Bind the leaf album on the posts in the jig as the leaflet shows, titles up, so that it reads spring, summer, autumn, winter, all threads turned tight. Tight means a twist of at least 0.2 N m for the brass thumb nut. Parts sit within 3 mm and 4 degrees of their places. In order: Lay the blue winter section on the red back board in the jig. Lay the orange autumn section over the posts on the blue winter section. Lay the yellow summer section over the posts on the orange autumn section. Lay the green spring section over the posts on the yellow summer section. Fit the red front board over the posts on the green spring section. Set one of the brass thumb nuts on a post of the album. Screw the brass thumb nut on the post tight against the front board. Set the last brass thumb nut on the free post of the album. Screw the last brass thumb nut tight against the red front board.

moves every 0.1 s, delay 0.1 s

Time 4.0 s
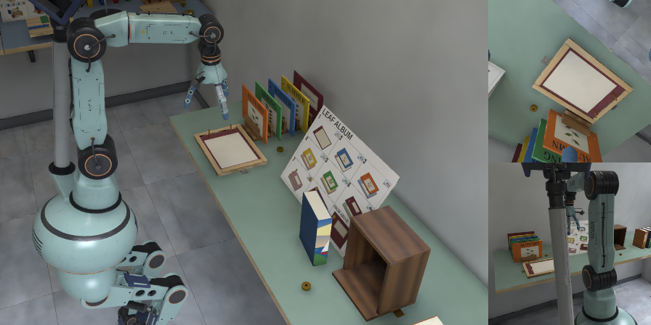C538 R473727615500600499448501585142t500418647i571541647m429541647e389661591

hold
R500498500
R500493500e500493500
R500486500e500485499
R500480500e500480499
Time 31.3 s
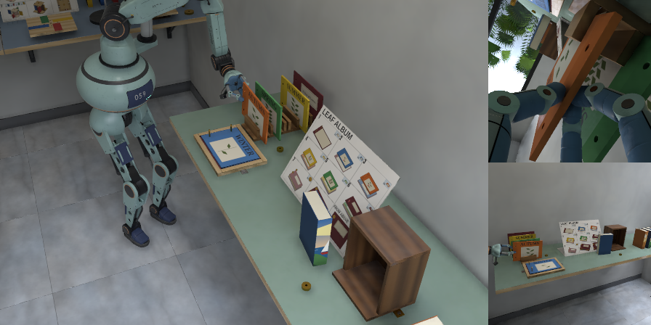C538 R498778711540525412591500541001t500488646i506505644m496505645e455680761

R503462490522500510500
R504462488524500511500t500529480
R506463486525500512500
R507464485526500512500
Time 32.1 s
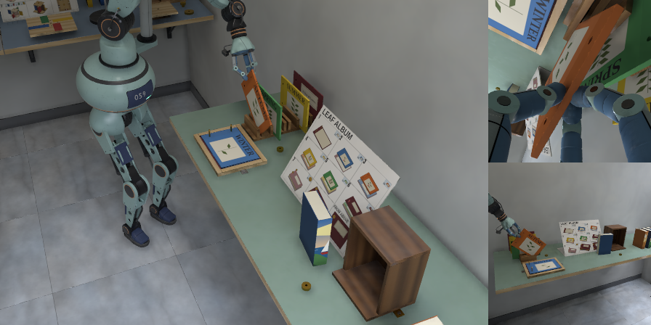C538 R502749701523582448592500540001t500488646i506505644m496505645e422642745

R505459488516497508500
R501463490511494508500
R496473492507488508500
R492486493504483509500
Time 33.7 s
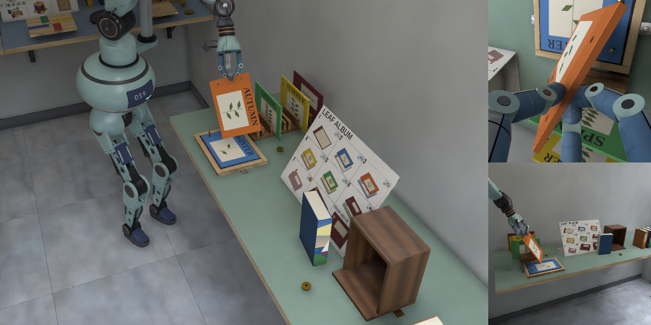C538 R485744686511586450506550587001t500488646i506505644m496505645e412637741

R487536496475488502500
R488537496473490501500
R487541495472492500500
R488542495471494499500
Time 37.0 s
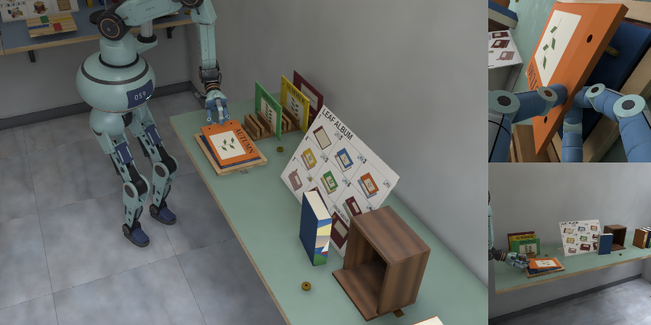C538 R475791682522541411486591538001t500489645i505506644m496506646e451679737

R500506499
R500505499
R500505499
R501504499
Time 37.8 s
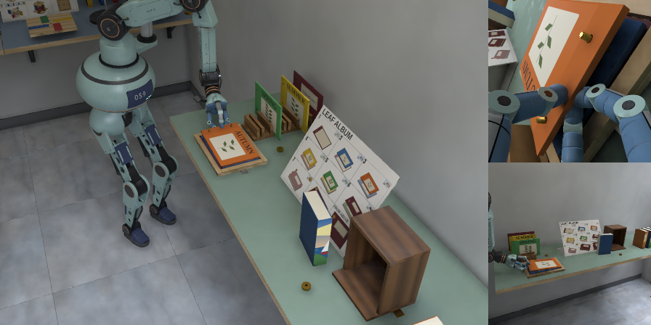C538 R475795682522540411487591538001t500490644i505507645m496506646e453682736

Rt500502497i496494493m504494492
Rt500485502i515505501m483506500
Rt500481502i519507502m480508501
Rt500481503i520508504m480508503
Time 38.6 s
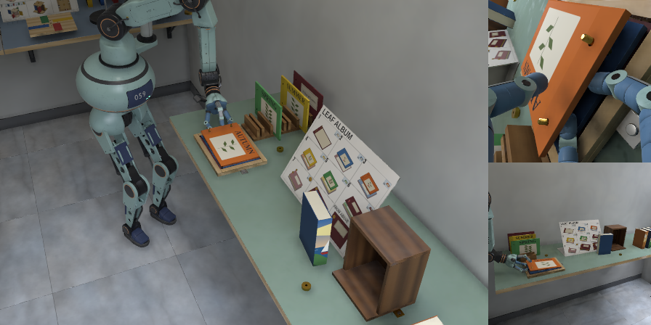C538 R475794682522540411487591538040t500470647i525513646m476511645e452682736

R500502502i503504501m492507502
R498502506m493508502
R495502512i502505501
R494501519500500498500m496508502
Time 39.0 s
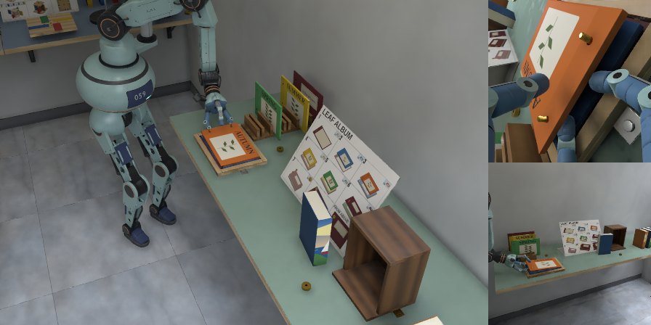C538 R474794684522540411487591538044t500471647i527514647m471512646e453682737

R494499523501501494500i500502500
R497496523501503488500i499501500m500506501
R500494522501505483500i498499500m502504500
R504492520502505479500i498498500m504497499
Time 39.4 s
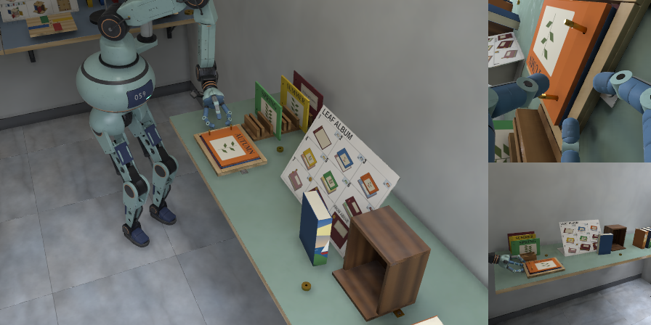C538 R472793692525539411497592539049t500471647i527517647m469519648e454682743

R506491519502506476500m505495499
R507491518502507474500m504495499
R507491518502507474500
R507491518502506474500
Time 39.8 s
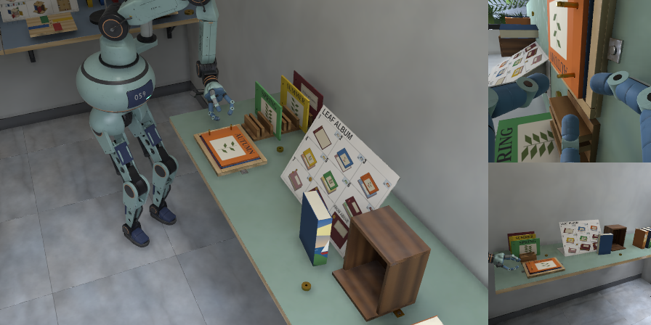C538 R475789701529531409537584540043t500471647i525515647m474516647e456682752

R507491518502506474500
R507491518502507474500
R508491517501507474500
R510492518501506475500
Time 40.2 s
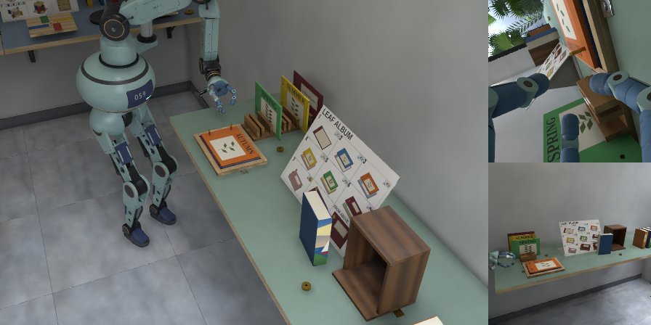C538 R478785708530523407567564538043t500471647i525515647m475515647e456683760

R513493518502505477500
R522494519503503481500
R530496520503502484500
R538498521503500487500
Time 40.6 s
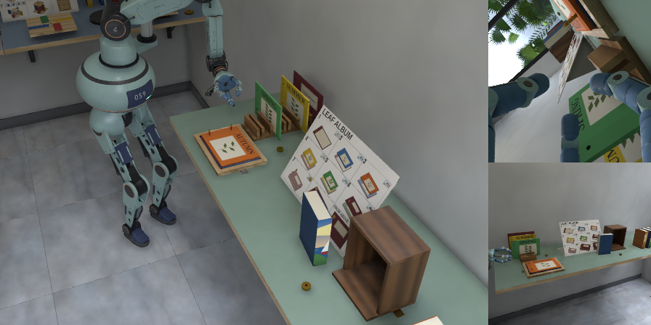C538 R486781717529515406588533533042t500471647i525515647m475515647e457685767

R545500522503498490500
R547500522503497492500
R548500522503497492500
R549500522504497491500
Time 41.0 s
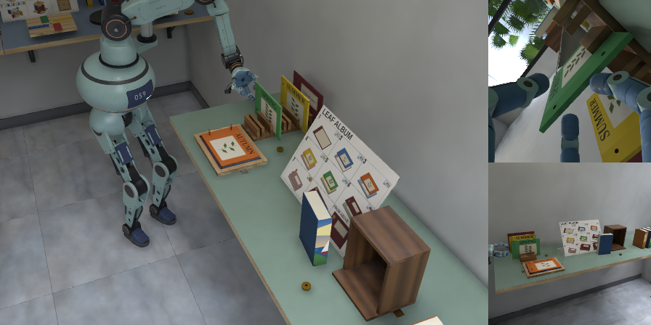C538 R506781726533514407592518535042t500471647i525515647m475515647e458689773

R548501522504496491500
R544500521503496493500
R539500518502497494500
R529500513502497495500
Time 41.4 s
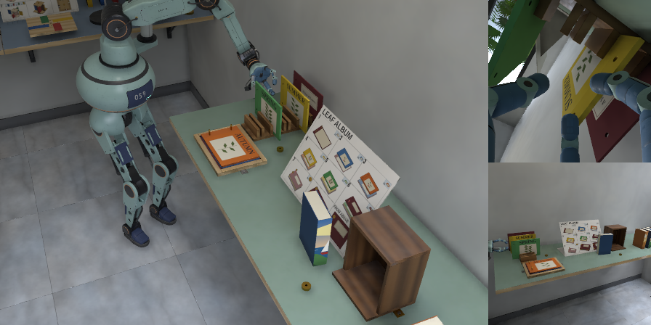C538 R526781736538515409592505539042t500471647i525515647m475515647e459696777

R518500508501498496500
R509500504
hold
hold
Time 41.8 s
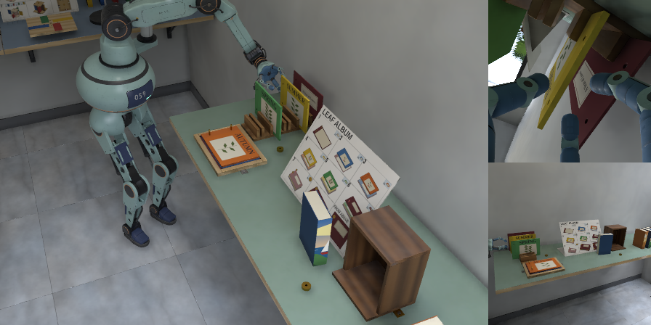C538 R533781739540514409591500540042t500471647i525515647m475515647e460701779

R500500500
Rt500503500i496498500m503498500
R501500498t500505500i495497500m505497500
R502501495t500505500i495497500
R504502491t500505500i495497500m505497500
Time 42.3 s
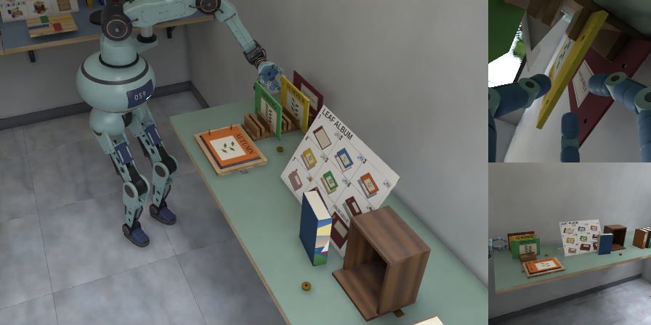C538 R533781739540514410591500541037t500474647i523513647m477514647e460702779

R506503487t500505500i495497500m505497500
R506503485t500505500i495497500m505497500
R506502484t500505500i495497500m505497500
R505501488t500505500i495497499m505497499
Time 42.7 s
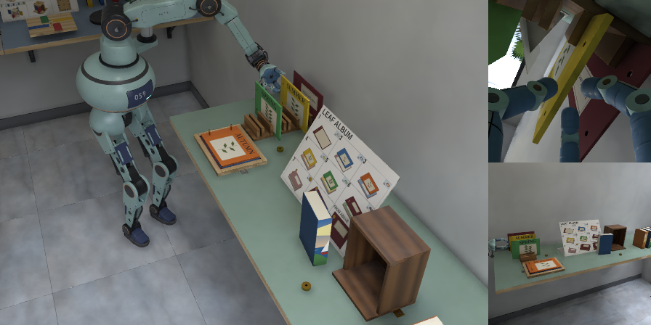C538 R535782734540514410591500541024t500480647i517510647m483510647e461703776

R503501492t500505500i495497499m505497499
R502501497t500505500i495497500m505497500
Rt500505500i496497500
R500500500t500499500i498498500m504497500
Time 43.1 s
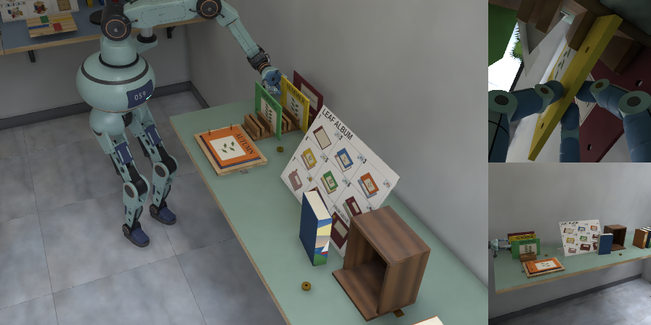C538 R537783730540514410591500541013t500485647i512507646m488508646e461704773

Rt500499499i500500499m505496499
Ri501500499m505496499
Rm505496500
Rt500505498i495497498m505496497
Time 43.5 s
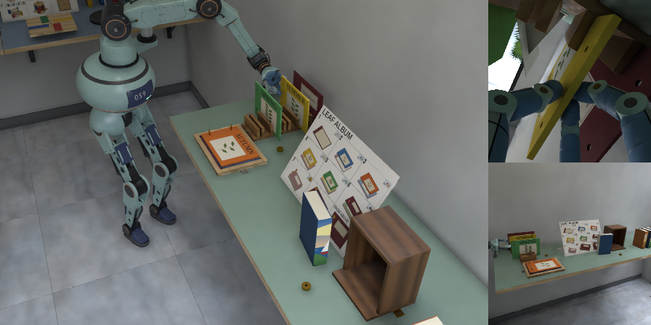C538 R537783730540514410591500541009t500485647i510506647m492506647e461704773

Rt500517492i480488487m519488485
R500495500503499501500t500527483i469482473m530481470
R500488500507499503500t500530479i467480467m533479465
R500477499512500506500t500530479i468481468
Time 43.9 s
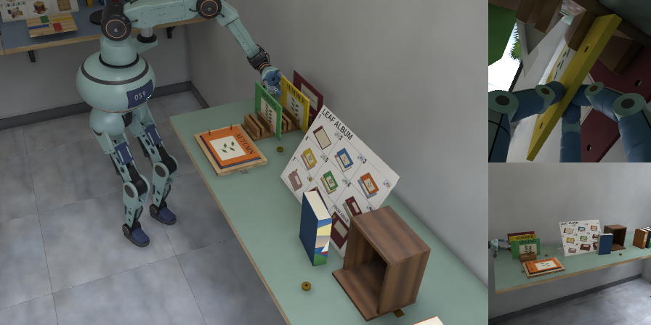C538 R537782730541516410591500541002t500487646i506504644m496504645e461702773

R500468498517501508500t500529480i468481469
R501464497521501509500
R501462496523500511500
R502462495524500511500
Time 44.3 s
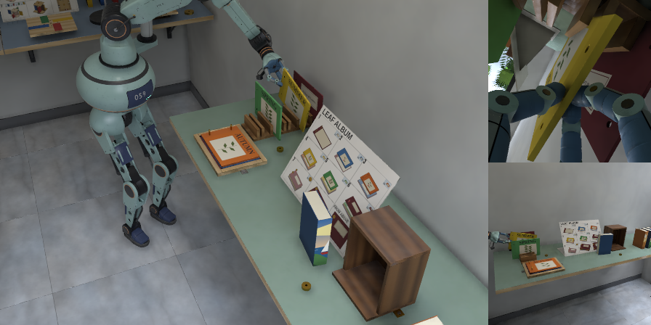C538 R537770729537541417591500541001t500488645i506504644m496504645e455681769

R503464494525500511500
R503465492525500512500
R504464492525500511500
R504463493523500510500
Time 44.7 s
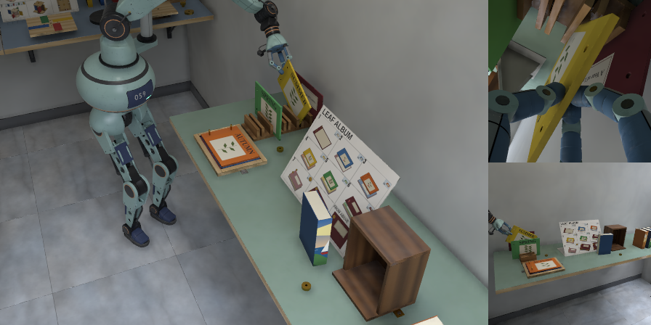C538 R538755727528573438591500541001t500488645i506504644m496504645e446664760

R504460493520499509500
R503456495515499507500
R501451496511499506500
R498450495508498505500
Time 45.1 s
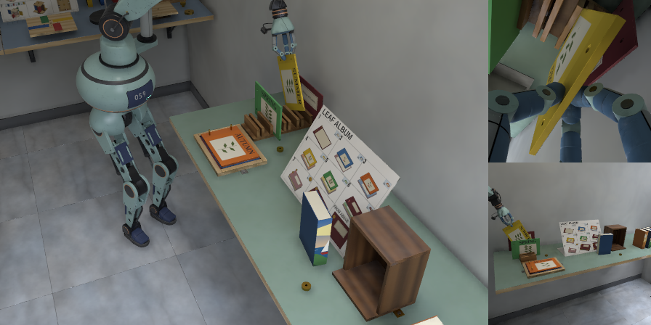C538 R540738725518591462591499541001t500488645i505504644m496504645e444661752

R494451493506495505500
R489453490504491506500
R485454488502488506500
R481461487500486506500
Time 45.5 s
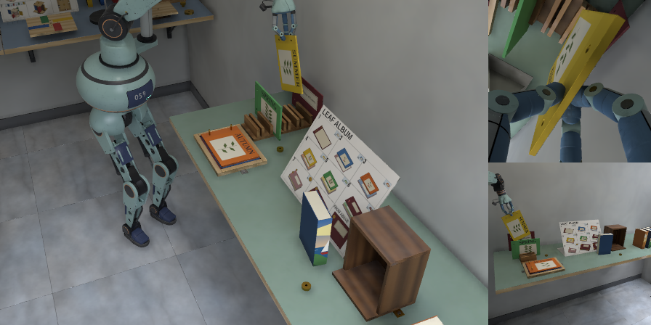C538 R537716722513595473587502548001t500488645i505504644m496504645e443661749

R479468486500484507500
R476479484500481508500
R473490482499479508500
R470499481498478508500
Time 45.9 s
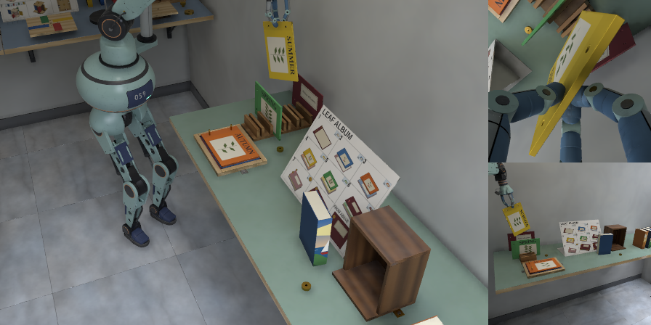C538 R529703717510597476575509565001t500488645i505504644m496504645e438656746

R470505480497477508500
R469510480494477508500
R469514481490477506500
R469516482487478505500
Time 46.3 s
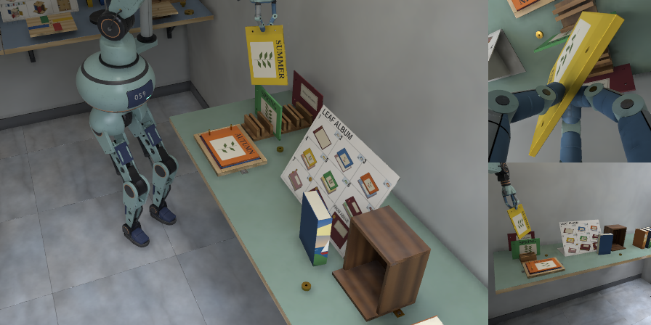C538 R515704707506596474543521588001t500488645i505504644m496504645e426646743

R469518482484479505500
R471521483482482504500
R472524484480484503500
R475529486480487503500
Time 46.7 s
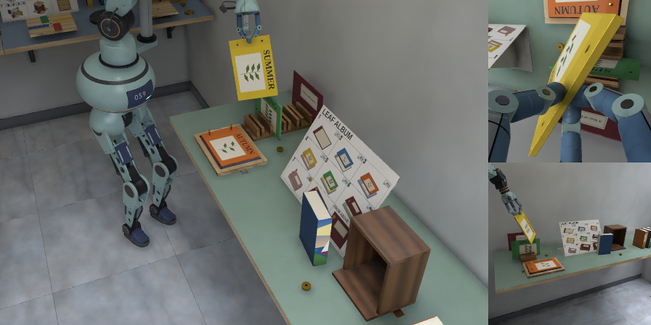C538 R503711699510590458515540590001t500488645i505504644m496504645e412636746

R477535487480489503500
R480541488481491502500
R482546490482493501500
R484548490483495500500
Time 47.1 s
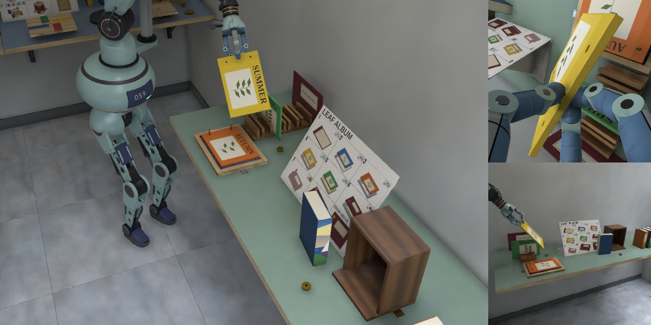C538 R491727692517573434494567574001t500488645i505504644m496504645e408634747

R484548490482496500500
R484549490482496500500
R485548490482496499500
R484549490482497498500
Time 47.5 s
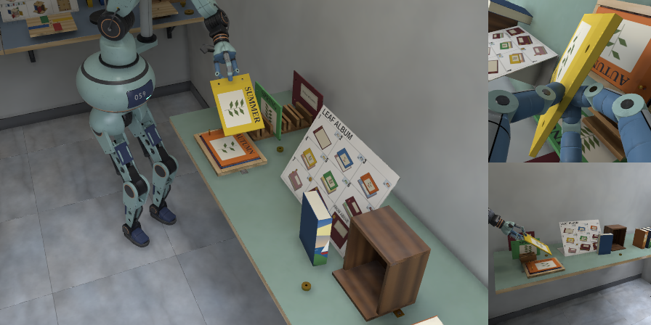C538 R484746688521557421489582556001t500488645i505504644m496504645e421642745

R485548490483498498500
R486544491485499498500
R487539492488499498500
R489529494491500499500
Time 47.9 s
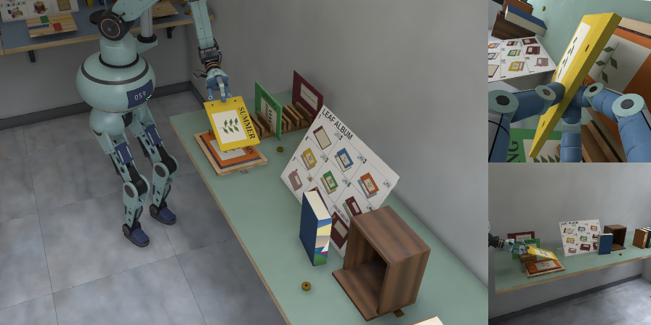C538 R477769683526534409489594532001t500487645i505504644m496504645e442662740

R493519496494500499500
R497509498496500499500
hold
hold
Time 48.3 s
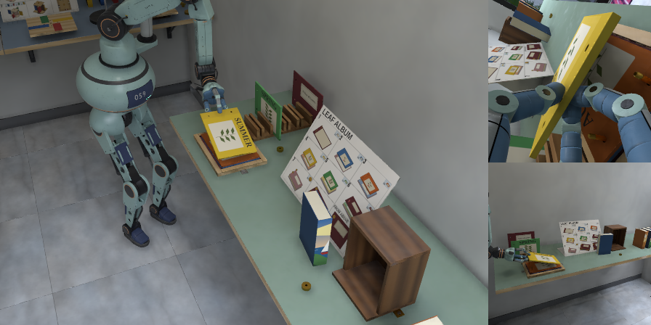C538 R474777681527525407490597523001t500487645i506504644m496504645e450675737

R500503500500499499500
R499507500501498499500
R499513500504498499500
R499517500506498500500
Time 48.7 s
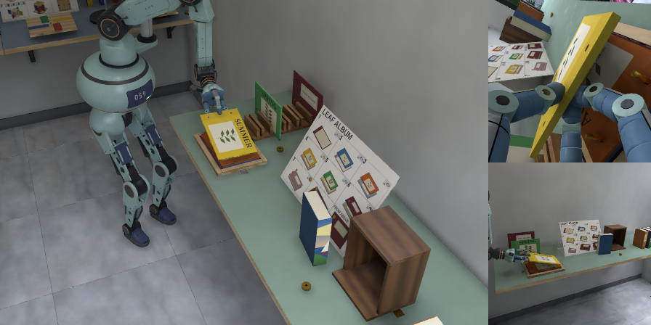C538 R473779680528525407491597523001t500487645i506504644m496504645e450677737

R500518500508499502500
R500518501509500503500
R500514501508500503500
R500509500506500503500
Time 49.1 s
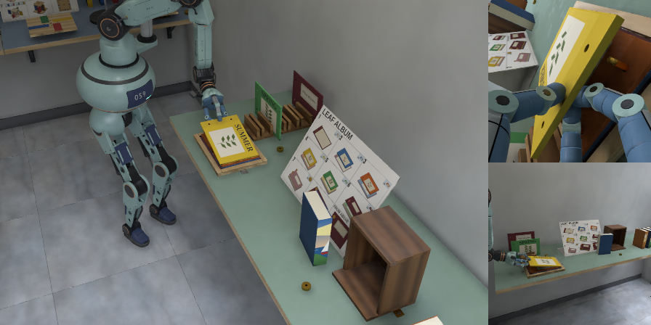C538 R473786681529534410489594532001t500488645i505504644m496505645e450678735

R501504499
hold
R500500500
R500500500501500500500
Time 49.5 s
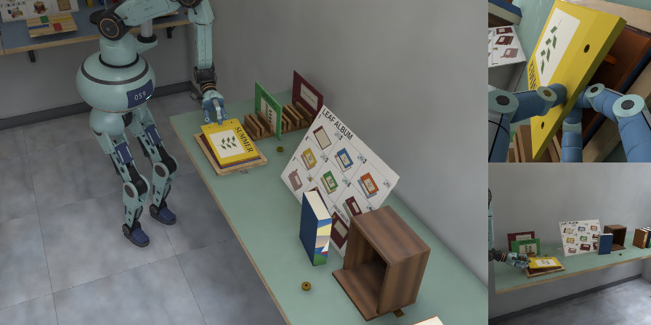C538 R473790681528540413487592538001t500489644i505506644m496505646e450678734

R500500500
R500500500501499500500
R499502500
R499504500501499500500
R500505500
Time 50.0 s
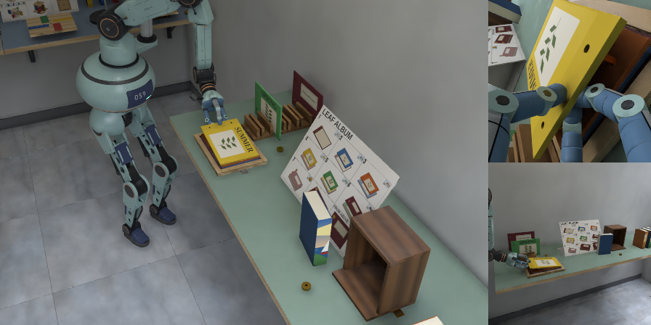C538 R473791681529541413486591539001t500489644i505506644m496505646e450678734

R500505499
R500505499
R500505500t500527482m532478465
hold
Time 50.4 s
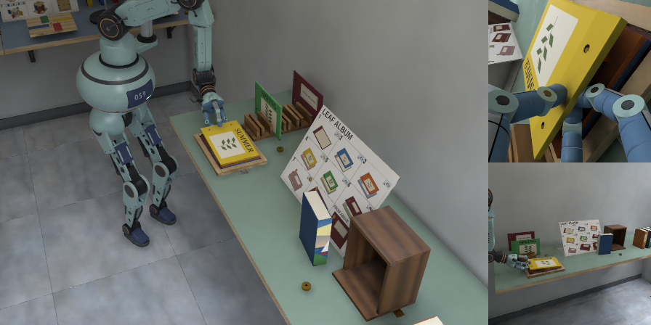C538 R473793681529541414487591539001t500489644i505506645m496506646e450679733

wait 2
Rt500524484i471480472m530479469
Rt500510493i487489487m514489485
Rt500491501i509502499m490502498
Rt500482503i519508502m480508501
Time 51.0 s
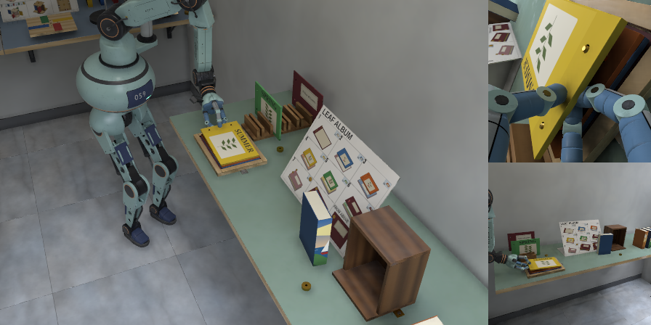C538 R473793681529541414486591539002t500489644i506506645m496506646e451680733

Rt500481503i519508503m480508502
Rt500488502i515507503m482508502
Rt500497500i509506501m487507501
Rt500501500i507506501m490507501
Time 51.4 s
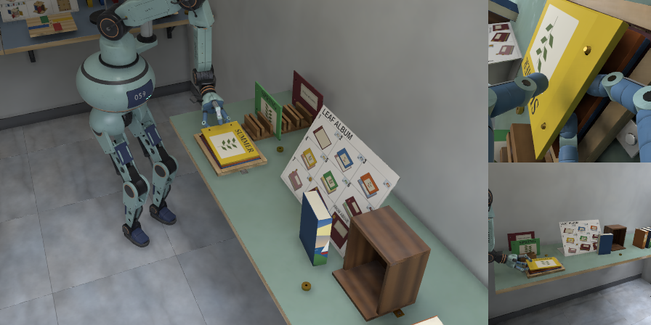C538 R473793681529541414486591539039t500469647i523511646m476511645e450680733

Ri506506502
R499502502i506506502m494507502
R498502505502499502500i506507502m495507502
R496502509507498503500i505507502m497507502
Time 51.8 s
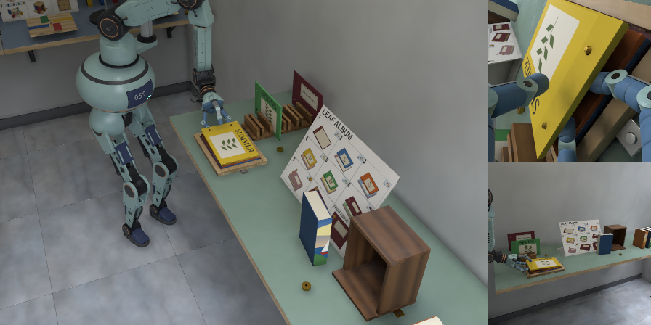C538 R473793681529542414486591539043t500471647i526512646m471513646e450679733

R495501510513498505500i504508502m498508502
R496500507521497508500i502508502m499508502
R497499504523496509500i499502500m500508501
R498497503519496507500i496497499m504499499
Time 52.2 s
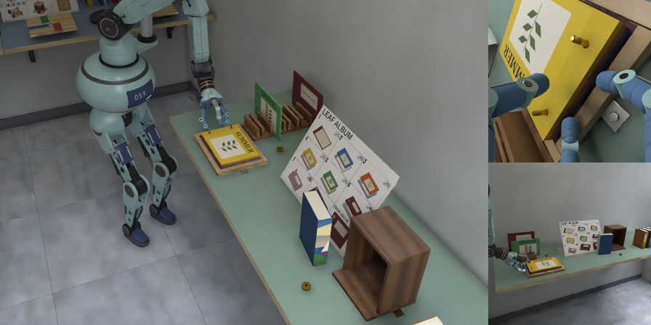C538 R471793685528563427477578558051t500471647i529519648m470519648e444669732

R499498502512497504500i496495499m505496499
R500499501506499502500m504495499
hold
hold
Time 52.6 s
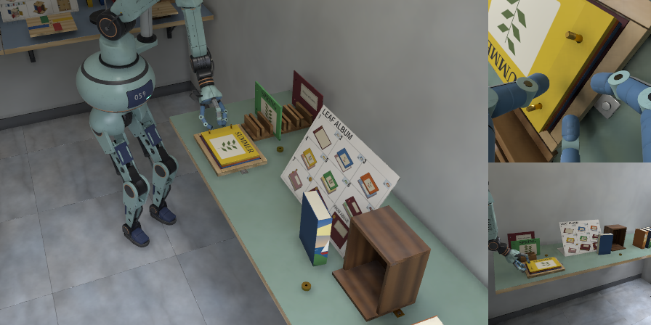C538 R471793686526574438471567568043t500471647i526515647m474516647e437661730

R499499503500500499500
R498499507500501498500
R498498511499503494500
R500497515498506489500
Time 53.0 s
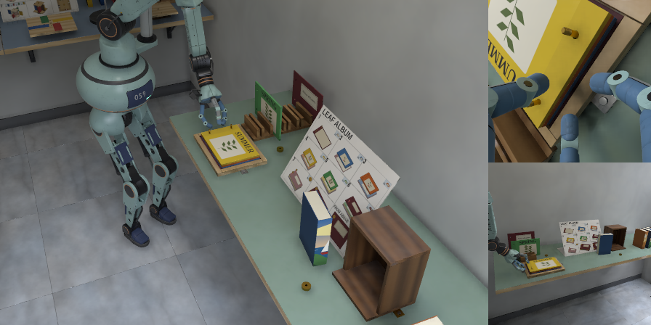C538 R470792688527574438474568569043t500471647i525515647m475515647e437660731

R502496517497509484500
R504495517497511480500
R505495517496512478500
R506494517496512477500
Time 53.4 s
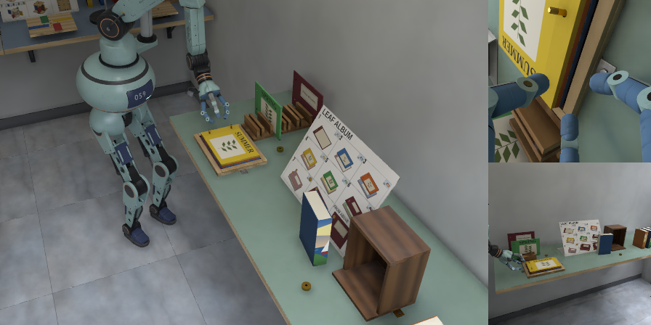C538 R471790694534565432497573568043t500471647i525515647m475515647e441663736

R506495517496512477500
R505495516496513476500
R506495516496513476500
R507494517496513477500
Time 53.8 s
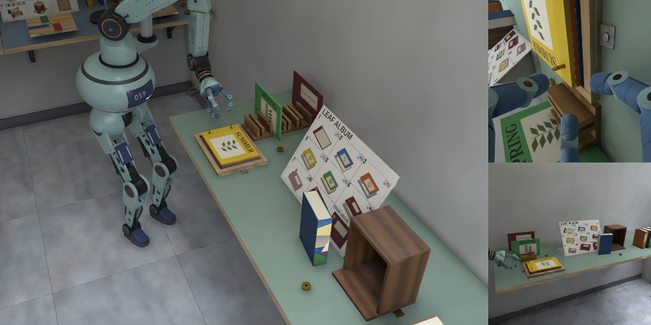C538 R474787702540545420540570559042t500471647i525515647m475515647e449671746

R506494517496513477500
R506494517496513476500
R508495516497512477500
R511495517497511478500
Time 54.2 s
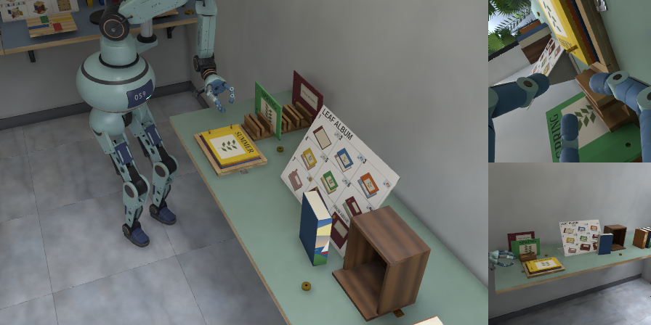C538 R477784709536526410573553544042t500471647i525515647m475515647e455679758

R517496518499509479500
R525497520501505480500
R535497521503501481500
R542498522505498482500
